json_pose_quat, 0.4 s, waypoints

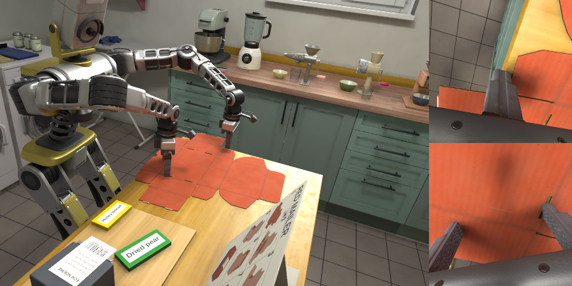R 387 -12 15, 0 0 -100, 46 -89 0, 100. L 557 236 15, 0 0 -100, -3 -100 0, 0. Base. Camera 773 -940 648, -20 86 -47, 96 28 10
{"right": {"position": [0.387, -0.012, 0.015], "rotation": [0.000, 0.972, 0.236, 0.002], "gripper": 0.100}, "left": {"position": [0.557, 0.236, 0.015], "rotation": [0.000, -1.000, 0.015, 0.000], "gripper": 0.000}, "base": [0.000, 0.000, 0.000]}

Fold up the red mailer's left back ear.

{"right": {"position": [0.387, -0.012, 0.002], "rotation": [-0.003, 0.972, 0.236, 0.000]}, "left": {"position": [0.558, 0.227, 0.013]}}
